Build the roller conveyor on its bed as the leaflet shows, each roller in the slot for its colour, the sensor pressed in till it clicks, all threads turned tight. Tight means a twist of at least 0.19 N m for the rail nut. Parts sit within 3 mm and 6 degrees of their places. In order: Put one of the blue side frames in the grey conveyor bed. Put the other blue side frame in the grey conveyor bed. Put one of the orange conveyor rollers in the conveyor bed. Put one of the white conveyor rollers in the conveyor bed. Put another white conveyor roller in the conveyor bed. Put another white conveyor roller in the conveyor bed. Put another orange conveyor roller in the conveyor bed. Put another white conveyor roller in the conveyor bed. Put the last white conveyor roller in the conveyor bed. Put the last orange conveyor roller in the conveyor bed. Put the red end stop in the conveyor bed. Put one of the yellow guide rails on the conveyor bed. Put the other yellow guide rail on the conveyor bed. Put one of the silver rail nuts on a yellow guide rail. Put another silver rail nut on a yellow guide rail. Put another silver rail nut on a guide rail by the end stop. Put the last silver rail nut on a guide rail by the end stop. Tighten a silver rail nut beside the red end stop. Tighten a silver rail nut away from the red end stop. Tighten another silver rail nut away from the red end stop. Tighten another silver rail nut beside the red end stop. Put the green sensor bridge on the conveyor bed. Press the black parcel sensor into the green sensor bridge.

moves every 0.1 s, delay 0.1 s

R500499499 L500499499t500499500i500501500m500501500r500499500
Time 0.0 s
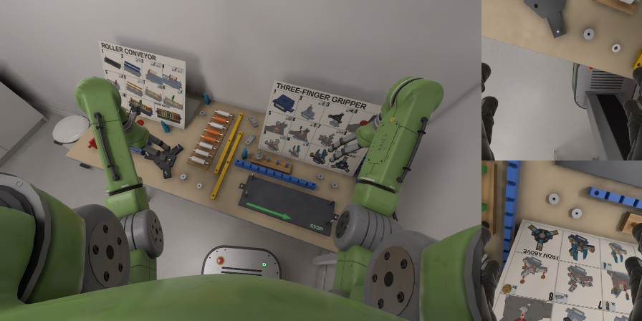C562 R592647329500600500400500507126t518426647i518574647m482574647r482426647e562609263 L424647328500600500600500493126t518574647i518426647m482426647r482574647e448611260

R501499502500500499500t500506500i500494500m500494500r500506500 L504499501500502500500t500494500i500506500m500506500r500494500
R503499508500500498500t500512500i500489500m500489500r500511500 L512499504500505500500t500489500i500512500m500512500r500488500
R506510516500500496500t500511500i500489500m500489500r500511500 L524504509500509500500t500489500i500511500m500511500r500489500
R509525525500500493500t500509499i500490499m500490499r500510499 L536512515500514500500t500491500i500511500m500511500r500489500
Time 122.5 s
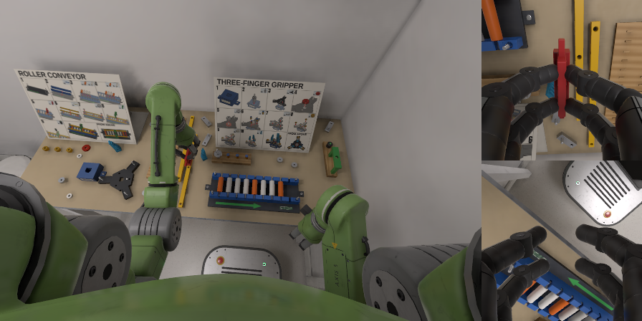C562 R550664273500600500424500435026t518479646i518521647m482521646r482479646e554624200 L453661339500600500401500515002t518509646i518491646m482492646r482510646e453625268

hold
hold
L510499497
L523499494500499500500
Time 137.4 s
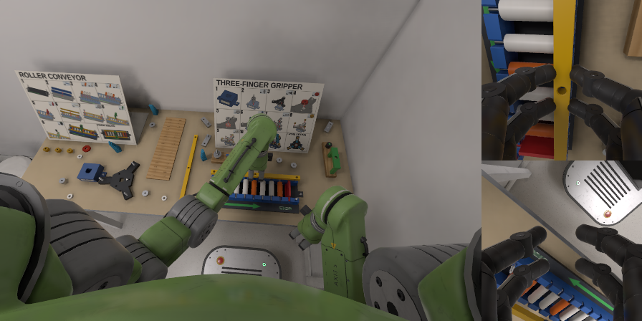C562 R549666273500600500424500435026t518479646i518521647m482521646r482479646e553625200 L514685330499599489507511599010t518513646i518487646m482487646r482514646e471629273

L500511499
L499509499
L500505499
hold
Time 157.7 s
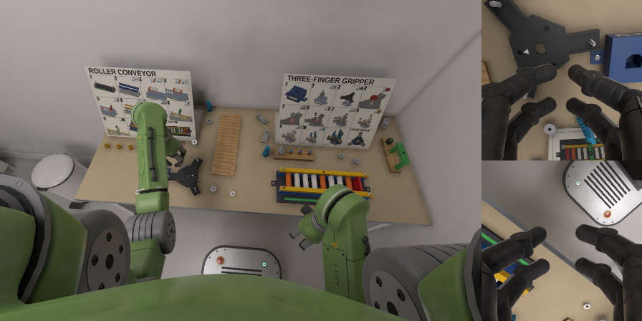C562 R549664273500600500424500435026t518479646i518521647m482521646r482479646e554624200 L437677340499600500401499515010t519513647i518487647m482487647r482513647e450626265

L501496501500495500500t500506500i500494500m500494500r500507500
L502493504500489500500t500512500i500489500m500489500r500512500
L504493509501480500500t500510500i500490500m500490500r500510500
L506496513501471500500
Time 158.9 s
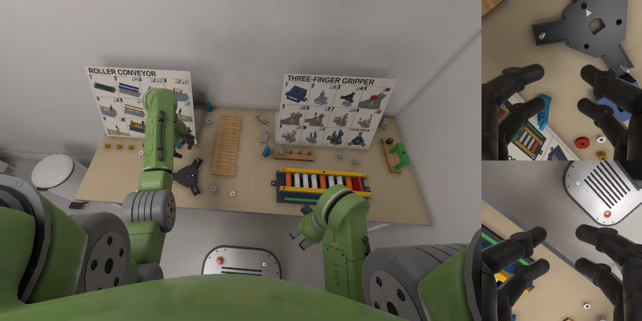C562 R549664273500600500424500435026t518479646i518521647m482521646r482479646e554624200 L442676353499600500445500417033t519525647i518476647m482476647r482524647e450619276

L505503511501460500500
L505503511502461500500e501497509
L505504510501460500500e501498508
L504504509501461499500e501497509
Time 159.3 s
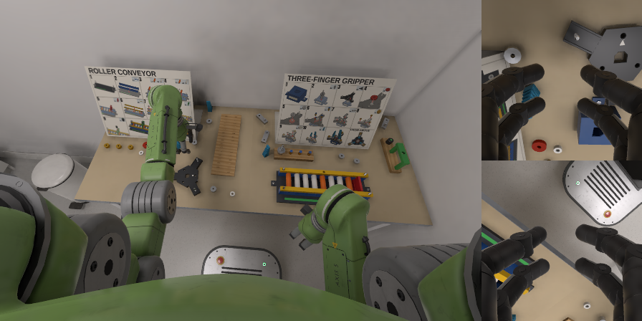C562 R549664273500600500424500435026t518479646i518521647m482521646r482479646e554624200 L445678358499600501500501400033t519525647i518476647m482476647r482524647e450616280

L504503510501460499500e501495509
L503503510501460499500
L503503510501460499500
L503504510501461499500
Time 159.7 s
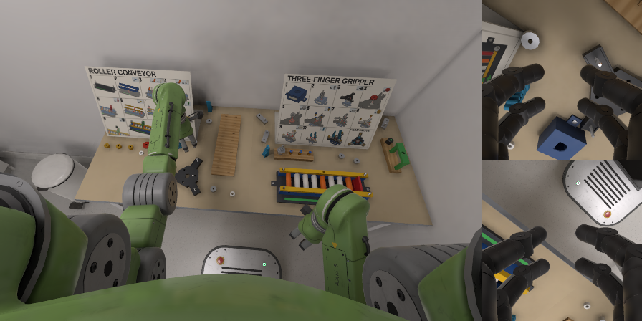C562 R549664273500600500424500435026t518479646i518521647m482521646r482479646e554624200 L446680362500600501555501416033t519525647i518476647m482476647r482524647e451614285

L502504511501461500500
L501505511501461500500
L501507511501461499500
L501509511501463499500
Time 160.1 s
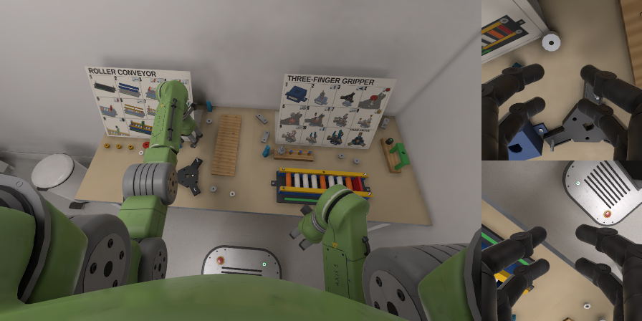C562 R549664273500600500424500435026t518479646i518521647m482521646r482479646e554624200 L447682367499600501591501459033t519525647i518476647m482476647r482524647e451611290

L501512509502470499500
L501515506501479500500
L500512502501488500500
L500504501
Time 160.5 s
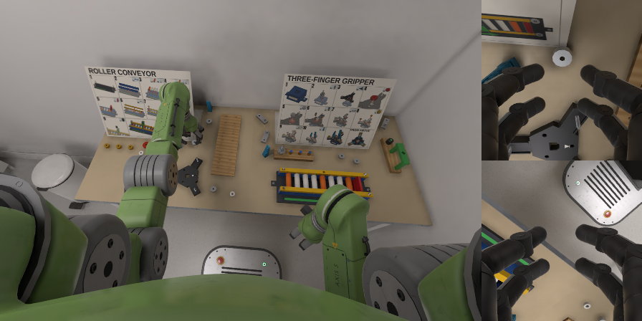C562 R549664273500600500424500435026t518479646i518521647m482521646r482479646e554624200 L447688371500600502600500502033t519525647i518476647m482476647r482524647e451610294

hold
hold
L500499499500500500500
hold
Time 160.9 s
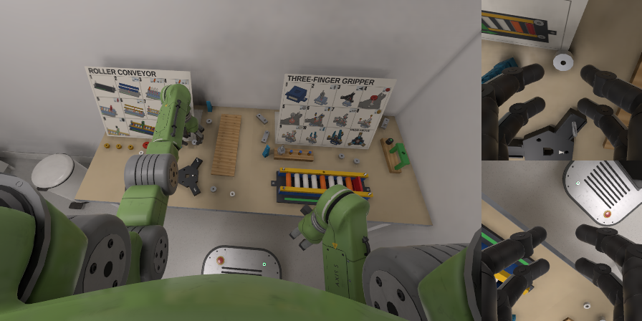C562 R549664273500600500424500435026t518479646i518521647m482521646r482479646e554624200 L447689372500600503600500506033t519525647i518476647m482476647r482524647e451611294

L501507499500500501500
L502518497500499503500
L502524497
L502524498
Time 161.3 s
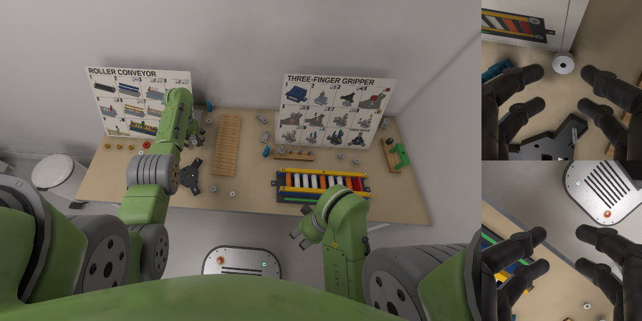C562 R549664273500600500424500435026t518479646i518521647m482521646r482479646e554624200 L448694371497600502600503507033t519525647i518476647m482476647r482524647e451612295

L501517499
L500508499
hold
hold
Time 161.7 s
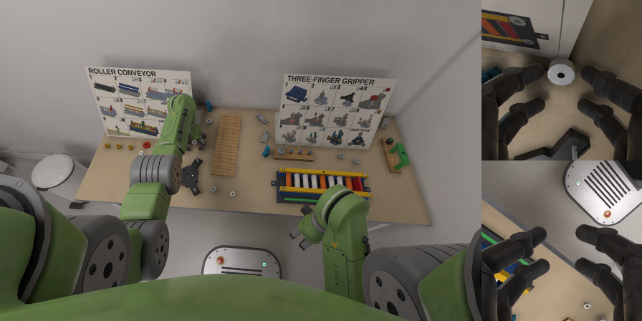C562 R549664273500600500424500435026t518479646i518521647m482521646r482479646e554624200 L448700371497600502600503507033t519525647i518476647m482476647r482524647e452614296

hold
hold
Lt500495500i500504500m500504500r500496500
Lt500490500i500510500m500510500r500490500
Lt500497499i500504499m500504499r500496499
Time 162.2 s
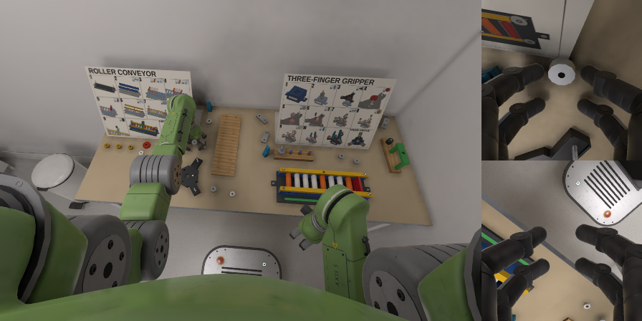C562 R549664273500600500424500435026t518479646i518521647m482521646r482479646e554624200 L448700371497600502600503507031t519523647i518476647m482476647r482524647e452614296

Lt500499500i500501500m500501500r500499500
Lt500499500i500501500m500504500r500496500
Lt500499500i500500501r500496500
Li500501500m500505500r500495500
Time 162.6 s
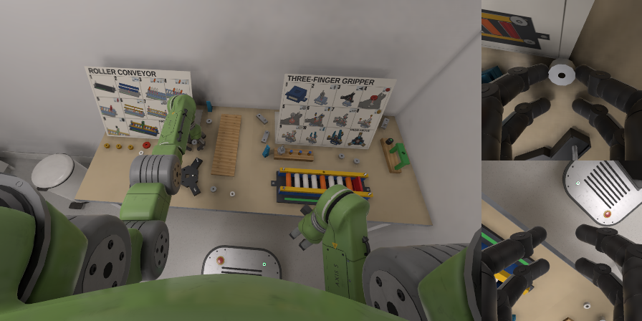C562 R549664273500600500424500435026t518479646i518521647m482521646r482479646e554624200 L448700371497600502600503507022t519519647i518480647m482482647r482518647e452614296

Lt500494498i500508497m500506497r500495498
Lt500488495i500517493m500513493r500487494
Lt500483493i500524489m500519490r500481490
L500496499i500523490m500515493
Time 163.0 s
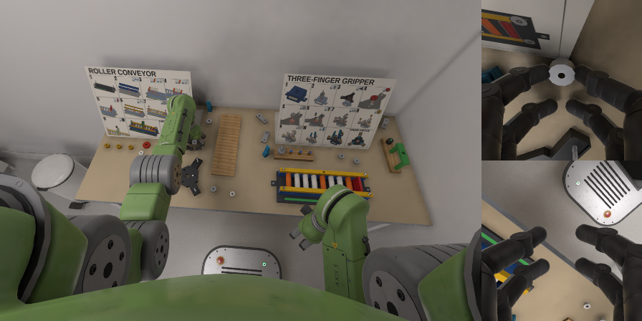C562 R549664273500600500424500435026t518479646i518521647m482521646r482479646e554624200 L448700371497600502600503507019t519517646i518482646m482489645r482512645e452614296

L500487499r500488495
L502478498500502500500
L508474495500507500500
L516472490500513501500e506499485
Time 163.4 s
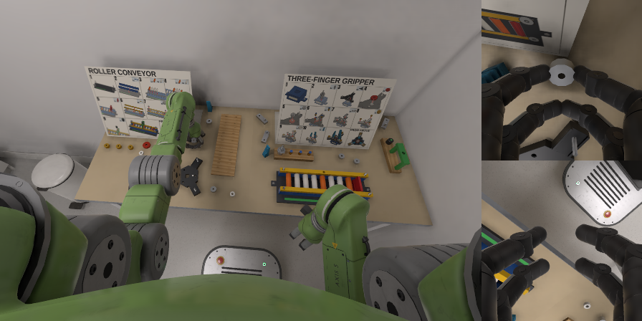C562 R549664273500600500424500435026t518479646i518521647m482521646r482479646e554624200 L448695371497600503600503506017t519516646i518483646m482495642r482506643e452613294

L526471484501522501500
L534470479501530501500
L539472477501535502500
L540475477501536502500
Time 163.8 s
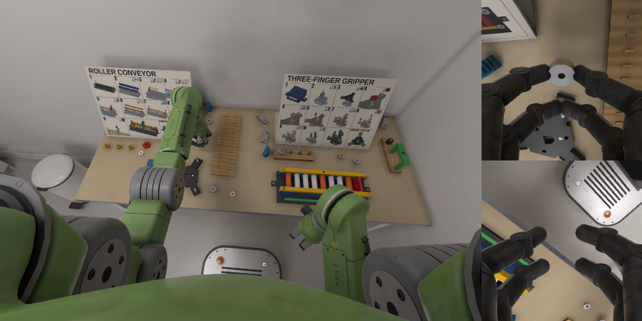C562 R549664273500600500424500435026t518479646i518521647m482521646r482479646e554624200 L458683365497600505597504477017t519516646i518483646m482495642r482506643e455613285

L541479476501537502500
L541483476501537502500
L542487476501537503500
L542491476501537504500
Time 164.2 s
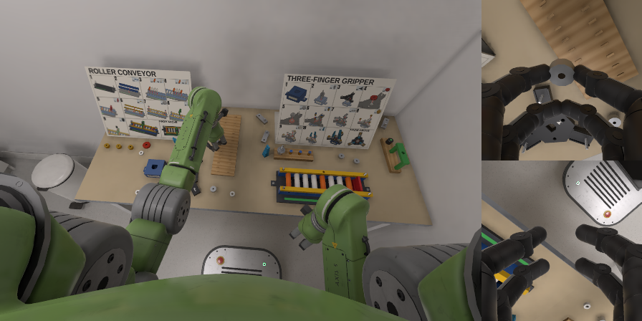C562 R549664273500600500424500435026t518479646i518521647m482521646r482479646e553624200 L475674356497599510572509431017t519516646i518483646m482495642r482506643e459613275

L542495475501537504500
L542498475501537504500
L542500476501538504500
L542502476502537505500
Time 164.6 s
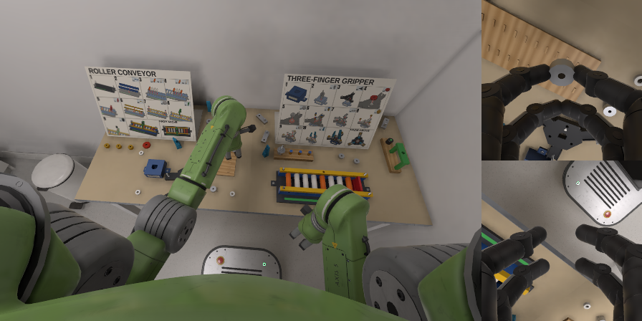C562 R549664273500600500424500435026t518479646i518521647m482521646r482479646e553624200 L492671347497599514526514405017t519516646i518483646m482495642r482506643e463614268

L541504476502537505500e508509491
L541504476502537506500e508508492
Re500500500 L541504475502537506500e510507494
L542503476502536506500
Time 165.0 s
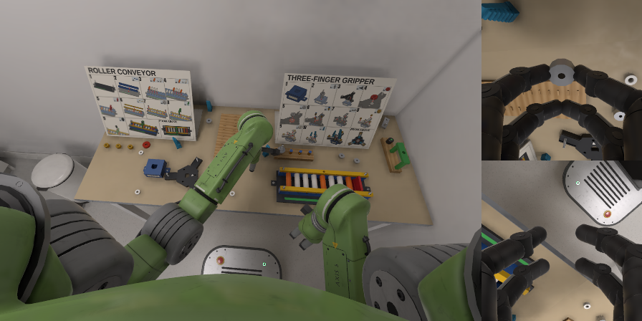C562 R549663273500600500424500435026t518479646i518521647m482521646r482479646e553624200 L510672337497598519472517406017t519516646i518483646m482495642r482506643e466616264

L541504476502536507500
L540504477502535507500
L539506477502534507500
L535507479502531507500
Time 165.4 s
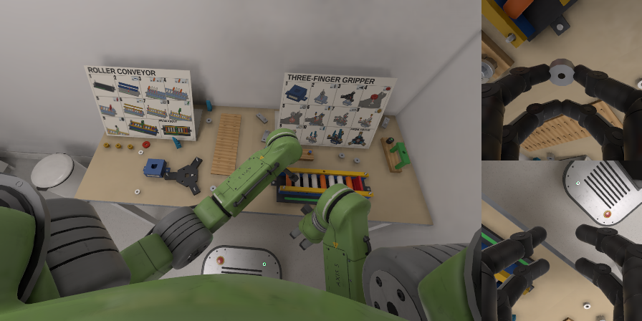C562 R549663273500600500424500435026t518479646i518521647m482521646r482479646e553623200 L527673328498597523427514433017t519516646i518483646m482495642r482506643e471618262

L526509484501524505500
L517509490501515503500
L508505495500507501500
hold
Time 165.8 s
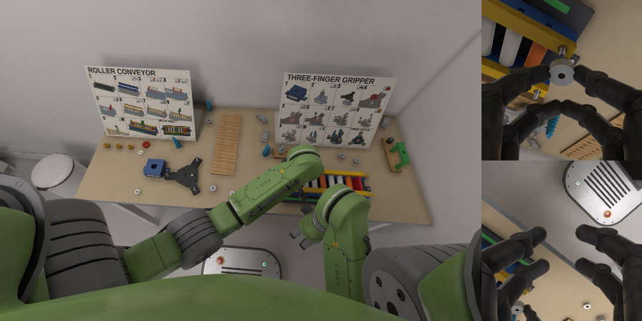C562 R549663273500600500424500435026t518479646i518521647m482521646r482479646e553623200 L539677321498597526407508463017t519516646i518483646m482495642r482506643e476619262

hold
hold
hold
hold
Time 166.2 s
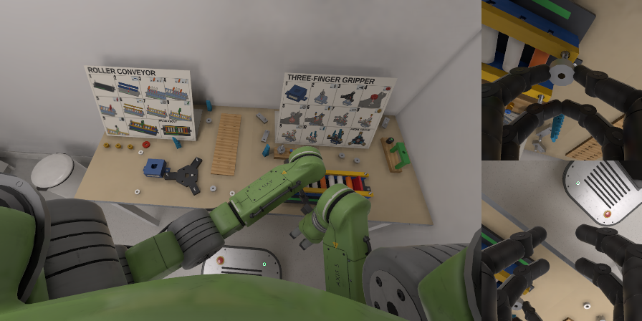C562 R549663273500600500424500435026t518479646i518521647m482521646r482479646e553623200 L540677321498597526407508465017t519516646i518483646m482495642r482506643e477619262

L498500500
hold
hold
hold
L499500500499500501500
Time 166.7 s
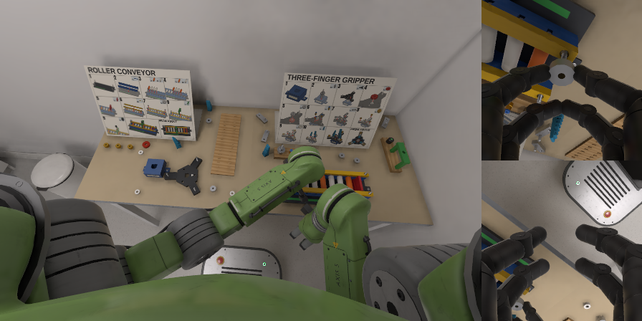C562 R549663273500600500424500435026t518479646i518521647m482521646r482479646e553623200 L540678321498597526407508465017t519516646i518483646m482495642r482506643e477619262

L499501500498500503500t500483493i500522492
L499504500
L500507500499500502500
L499509500t500485493i500523490
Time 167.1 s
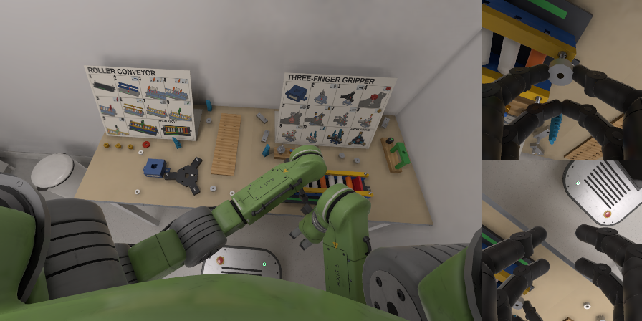C562 R549663273500600500424500435026t518479646i518521647m482521646r482479646e553623200 L539679321496597524407504465017t519515646i518482647m482495642r482506643e478619263

L499508499
L499507499
L499506500
L499504500
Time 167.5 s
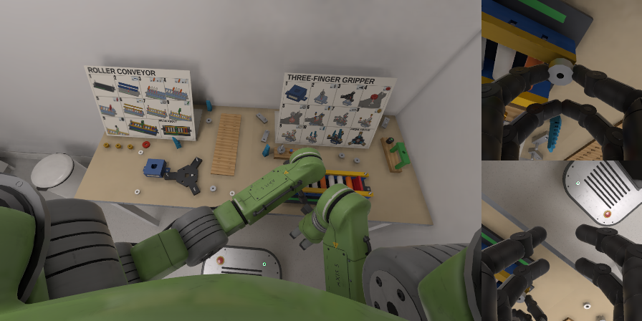C562 R549663273500600500424500435026t518479646i518521647m482521646r482479646e553623200 L539682321495597523406503465017t519515646i518482647m482495642r482506643e479619263

hold
hold
L499500500
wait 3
L499500500
hold
hold
Lm500511494r500489494
Rt500499500i500501500m500501500r500498500 Lt500485494i500522491m500509495r500490494
Rt500497500i500504500m500504500r500496500 Lt500493498i500511497m500504498r500496498
Lt500501500i500500501m500498500r500502500
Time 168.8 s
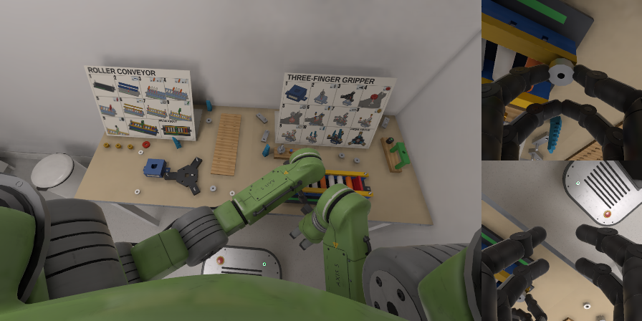C562 R549663273500600500424500435027t518478646i518522647m482521646r482478646e553623200 L539682321495597524406504465017t519516646i518482646m482495642r482506642e479620264

Li500499500m500497500r500503500
Ri500501500 L499500500t500501499i500499499m500497500r500503500
Lt500502499i500498499m500497500r500503500
Lt500503500i500497500m500497501r500503501
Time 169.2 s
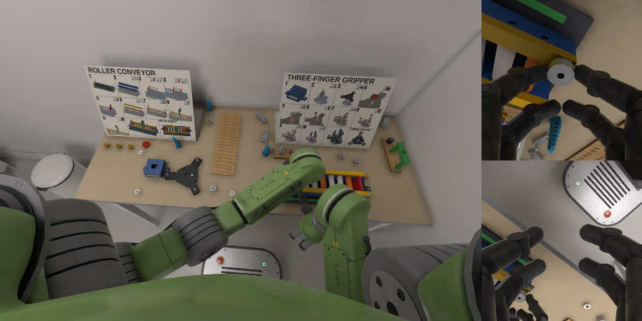C562 R549663273500600500424500435033t518476646i518525647m482525646r482475646e553623200 L539682321495597523406504465021t519518646i518480647m482492642r482509643e479620264

Lt500506500i500494500m500489502r500511502
Lt500505501i500496500m500487503r500512503
Li500498500m500489503r500511503
Lm500493502
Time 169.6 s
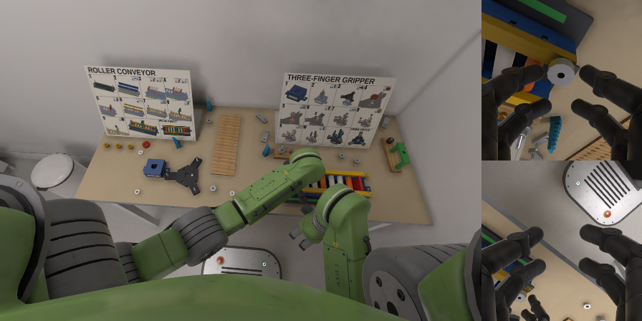C562 R549663273500600500424500435033t518476646i518525647m482525646r482475646e553623200 L539682321495597524406503465032t519523646i518475646m482483644r482518645e479620263

hold
hold
Lr500501500
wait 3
L499494499
L499486499
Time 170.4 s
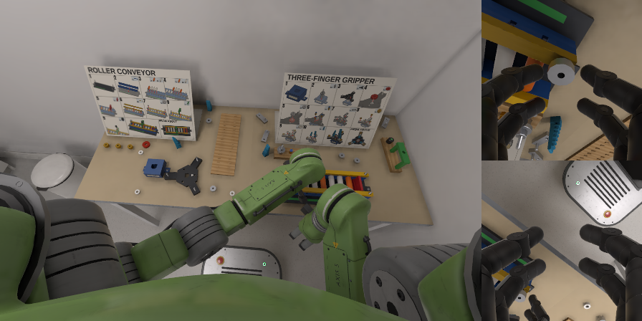C562 R549663273500600500424500435033t518476646i518525647m482525646r482475646e553623200 L539682321495597524406504465033t519524647i518475646m482476646r482524647e479620263

L495480498
L489479495499498499500
R496498501500496500500 L476483489498494498500
R491495504500491500500 L461487481497489497500
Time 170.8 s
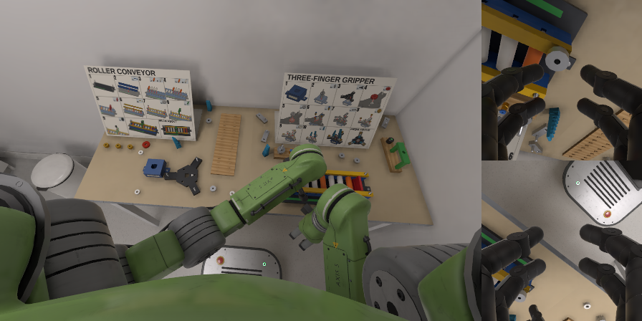C562 R549663273500600500424500435033t518476646i518525647m482525646r482475646e553623200 L537675320495597523407504464033t519524647i518475646m482476646r482524647e477618262

R484495508500482500500 L448490474496486497500
R477499512500473500500 L442492471495484497500e454504470
R472504516500467500500 L440495470495483497500e455509468
R470506518501464500500 L439496470494483497500e457509465
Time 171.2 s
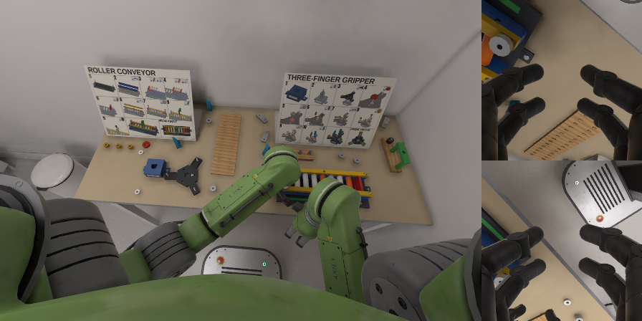C562 R544662277500600499442499419033t518476646i518525647m482525646r482475646e558623205 L519670310497598518415507448033t519524647i518475646m482476646r482524647e460618252

R470508519501463500500e506503515 L439496470494483498500e460507463
R470509518501463500500e502504528 L439496470494483498500
R469509518500462500500 L439495470494483498500
R469509518500462501500 L439496469494483499500
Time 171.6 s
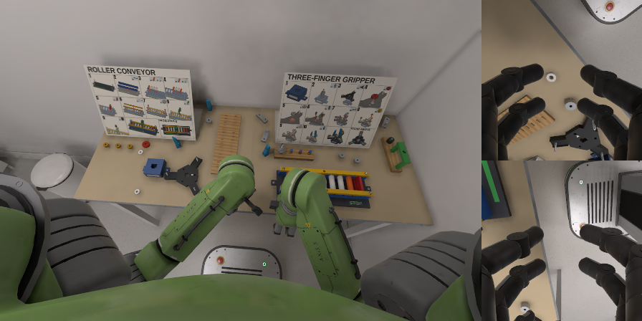C562 R531665284501600500491500400033t518476646i518525647m482525646r482475646e561623217 L494668298499599511430507429033t519524646i518475646m482476646r482524647e443620236

R470509518500462501500 L441496470495483500500
R470510518501462501500 L443496471495484500500
R470510518501463501500 L452497475495486500500
R470509519501463501500 L463498481495489500500
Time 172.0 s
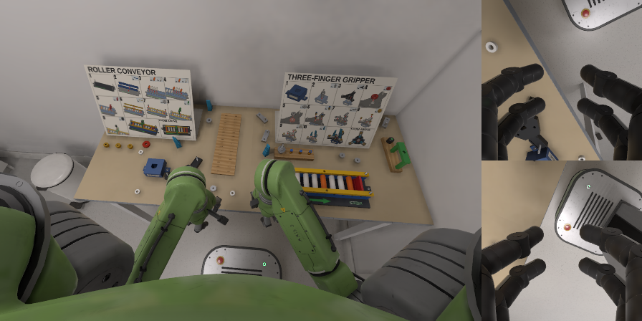C562 R519669292501600499545499411033t518476646i518525647m482525646r482475646e558625229 L470666285501600504449504414033t519524646i518475646m482476646r482524647e439621215

R470509519500463501500 L477499488497493501500
R471510519500462501500 Le508509498
R471510519501462501500 Le502509502
R470510519501463501500
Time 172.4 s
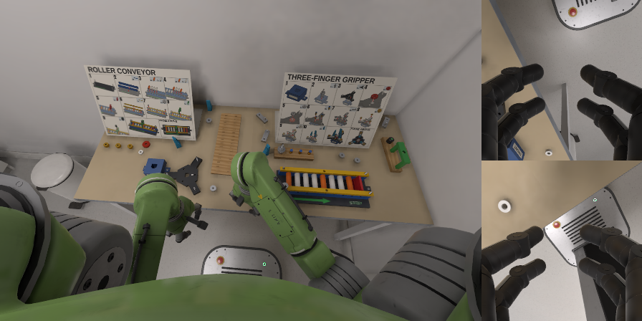C562 R505673299501600499585499447033t518476646i518525647m482525646r482475646e551626240 L460665279501600501459501409033t519524647i518475646m482476646r482524647e445622206

R470510519500463501500
R470510518500463501500
R471510518501463502500 L500500499
R471511519501462502500
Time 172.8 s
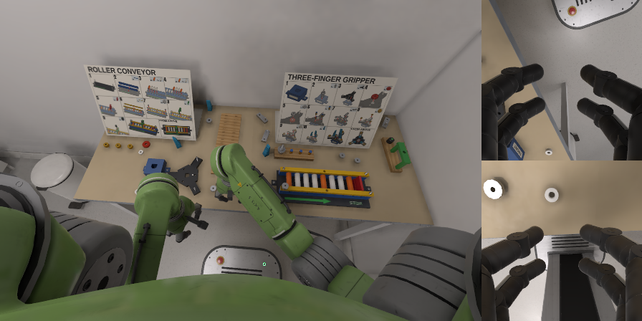C562 R493678306501600499600499498033t518476646i518525647m482525646r482475646e542625250 L460665279500600500459500409033t519524646i518475646m482476646r482524647e445623207

R472512518500463501500
R473513517500465501500
R478515515501471501500
R484516511501479501500
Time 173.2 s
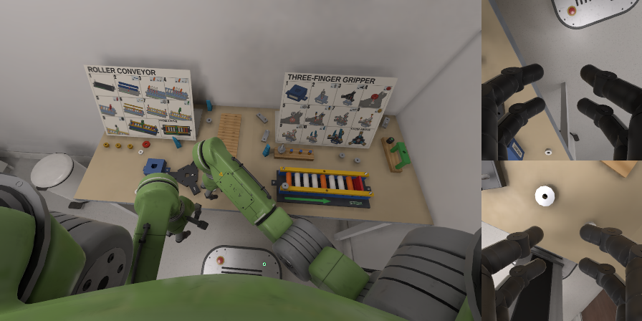C562 R480683314501600499587499549033t518476646i518525647m482525646r482475646e533623259 L460665279500600500459500409033t519524647i518475646m482476646r482524647e445623207

R491512506501488501500
hold
hold
hold
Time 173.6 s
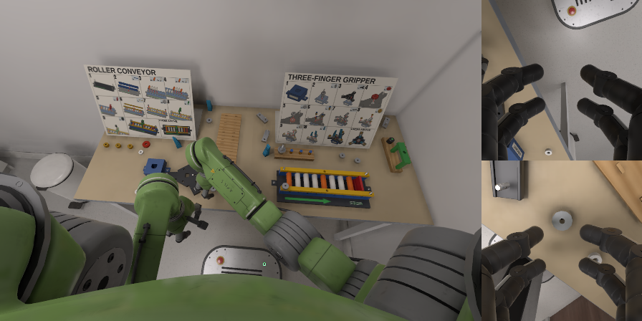C562 R476687317501600500575499566033t518476646i518525647m482525646r482475646e529623262 L460665279500600500459500409033t519524646i518475646m482476646r482524647e446623206

R501500500500500501500
R501500500
L501500500
hold
